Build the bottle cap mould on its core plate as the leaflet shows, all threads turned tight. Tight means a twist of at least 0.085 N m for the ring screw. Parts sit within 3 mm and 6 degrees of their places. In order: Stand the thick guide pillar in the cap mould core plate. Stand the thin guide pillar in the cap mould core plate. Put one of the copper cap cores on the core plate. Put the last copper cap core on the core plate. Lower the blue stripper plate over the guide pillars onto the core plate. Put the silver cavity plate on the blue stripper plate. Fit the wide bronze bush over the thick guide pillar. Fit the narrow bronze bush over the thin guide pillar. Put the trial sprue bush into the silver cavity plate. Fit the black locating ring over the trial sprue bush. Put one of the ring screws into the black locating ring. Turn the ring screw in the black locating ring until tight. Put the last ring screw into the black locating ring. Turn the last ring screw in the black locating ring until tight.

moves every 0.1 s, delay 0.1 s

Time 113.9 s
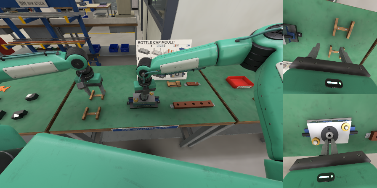C550 R505616339500600499600500507008e591530317 L437605338499600499400499495067e355546296

R501499499500559500500
R501499499501560500500
R501499499501560499500
R501499499500559499500
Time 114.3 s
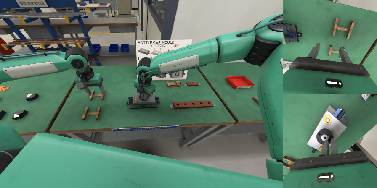C550 R505617339500600499568499427008e588524316 L437605338499600499400499495067e355546296

R501499499500555500500
R501499499501535500500
hold
R501499499500502500500
